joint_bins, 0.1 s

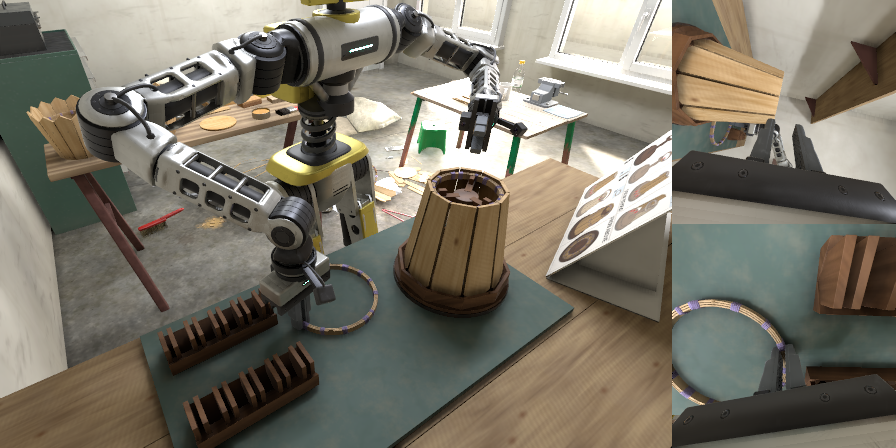R joints 67 84 -93 111 -103 67 28, 334 -402 26, 0 0 -100, 4 -100 0, 6. L joints 42 61 -67 128 8 5 -38, 393 37 233, 40 -92 0, 0 0 100, 26. Torso joints 469. Base. Camera 702 -682 568, -57 57 -59, 72 70 -1

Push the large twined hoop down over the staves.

131 131 131 131 131 134 127 0 131 124 126 126 127 125 128 60 128 128 128 128
